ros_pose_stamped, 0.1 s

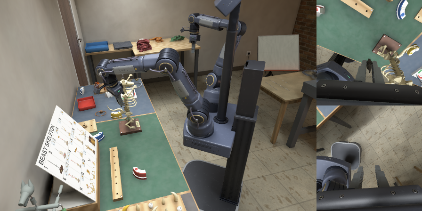R 280 -368 392, 1 0 -100, 17 -99 0, 28. L 458 333 289, -8 -25 -97, 90 -43 3, 12. Base. Camera -185 1118 849, 40 -76 -51, -90 -44 -5
right_pose: {position: {x: 0.2805, y: -0.3676, z: 0.3921}, orientation: {x: 0.996, y: 0.086, z: 0.004, w: 0.002}}
right_gripper: {position: 0.0282}
left_pose: {position: {x: 0.4583, y: 0.3334, z: 0.2890}, orientation: {x: 0.838, y: 0.529, z: -0.101, w: 0.084}}
left_gripper: {position: 0.0125}
base: {forward: 0.0000, left: 0.0000, turn_left: 0.000}

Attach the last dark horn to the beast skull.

right_pose: {position: {x: 0.2806, y: -0.3673, z: 0.3922}, orientation: {x: 0.996, y: 0.086, z: 0.004, w: 0.002}}
left_pose: {position: {x: 0.4730, y: 0.3025, z: 0.3161}, orientation: {x: 0.762, y: 0.633, z: -0.090, w: 0.102}}
left_gripper: {position: 0.0005}
